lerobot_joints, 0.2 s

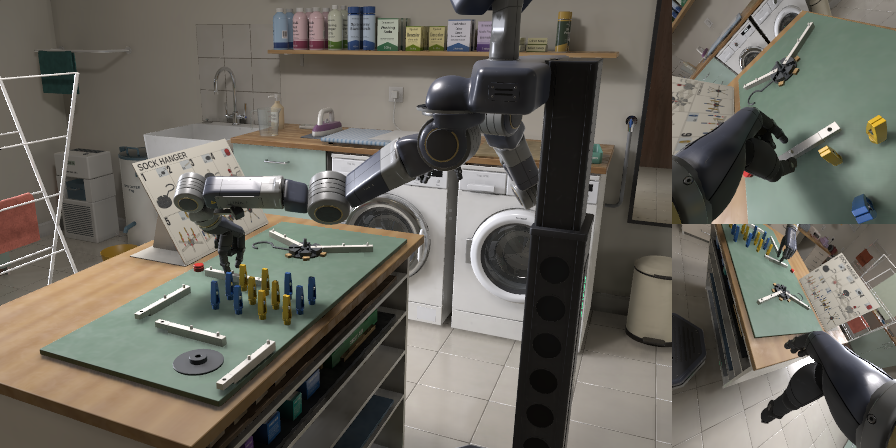R joints 106 43 -50 111 86 -116 -53, 270 -402 172, 0 0 -100, 71 71 0, 96, tips 15 -12 123, 21 106 124, 4 106 125, -13 107 122, -28 104 102. L joints 1 64 43 33 -3 -103 -109, 603 210 54, 0 0 -100, 1 100 0, 14, tips 15 -26 125, 15 -67 126, 6 -43 74, -10 -41 66, -22 -39 60. Torso joints 613. Base. Camera -248 1390 603, 42 -86 -30, -90 -43 -1
{"right_j1.pos": 106.5, "right_j2.pos": 43.3, "right_j3.pos": -49.8, "right_j4.pos": 111.2, "right_j5.pos": 86.1, "right_j6.pos": -115.7, "right_j7.pos": -52.8, "right_grip.pos": 100, "right_thumb_x.pos": 14.9, "right_thumb_y.pos": -12.0, "right_thumb_z.pos": 123.1, "right_index_x.pos": 21.1, "right_index_y.pos": 105.7, "right_index_z.pos": 124.2, "right_middle_x.pos": 4.0, "right_middle_y.pos": 106.3, "right_middle_z.pos": 125.3, "right_ring_x.pos": -12.5, "right_ring_y.pos": 106.7, "right_ring_z.pos": 121.6, "right_little_x.pos": -28.1, "right_little_y.pos": 104.4, "right_little_z.pos": 102.2, "left_j1.pos": 0.6, "left_j2.pos": 64.0, "left_j3.pos": 42.8, "left_j4.pos": 33.0, "left_j5.pos": -2.7, "left_j6.pos": -103.1, "left_j7.pos": -109.1, "left_grip.pos": 15, "left_thumb_x.pos": 15.2, "left_thumb_y.pos": -26.2, "left_thumb_z.pos": 124.5, "left_index_x.pos": 15.2, "left_index_y.pos": -67.3, "left_index_z.pos": 125.9, "left_middle_x.pos": 6.1, "left_middle_y.pos": -43.2, "left_middle_z.pos": 74.2, "left_ring_x.pos": -10.2, "left_ring_y.pos": -40.6, "left_ring_z.pos": 65.9, "left_little_x.pos": -21.7, "left_little_y.pos": -39.2, "left_little_z.pos": 59.8, "t1.pos": 613.4, "forward.pos": 0.0, "left.pos": 0.0, "turn_left.pos": 0.0}

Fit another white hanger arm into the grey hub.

{"right_j1.pos": 106.5, "right_j2.pos": 43.3, "right_j3.pos": -49.8, "right_j4.pos": 111.2, "right_j5.pos": 86.1, "right_j6.pos": -115.7, "right_j7.pos": -52.9, "right_grip.pos": 100, "right_thumb_x.pos": 14.9, "right_thumb_y.pos": -12.0, "right_thumb_z.pos": 123.1, "right_index_x.pos": 21.1, "right_index_y.pos": 105.6, "right_index_z.pos": 124.2, "right_middle_x.pos": 3.9, "right_middle_y.pos": 106.3, "right_middle_z.pos": 125.3, "right_ring_x.pos": -12.6, "right_ring_y.pos": 106.7, "right_ring_z.pos": 121.6, "right_little_x.pos": -28.2, "right_little_y.pos": 104.3, "right_little_z.pos": 102.2, "left_j1.pos": 1.4, "left_j2.pos": 63.2, "left_j3.pos": 42.6, "left_j4.pos": 30.6, "left_j5.pos": -2.4, "left_j6.pos": -100.5, "left_j7.pos": -109.9, "left_grip.pos": 7, "left_thumb_x.pos": 15.3, "left_thumb_y.pos": -31.7, "left_thumb_z.pos": 124.5, "left_index_x.pos": 15.3, "left_index_y.pos": -60.8, "left_index_z.pos": 125.9, "left_middle_x.pos": 5.7, "left_middle_y.pos": -43.6, "left_middle_z.pos": 73.8, "left_ring_x.pos": -10.2, "left_ring_y.pos": -40.2, "left_ring_z.pos": 65.4, "left_little_x.pos": -21.5, "left_little_y.pos": -39.2, "left_little_z.pos": 59.9, "t1.pos": 613.5, "forward.pos": 0.0, "left.pos": 0.2, "turn_left.pos": 0.0}
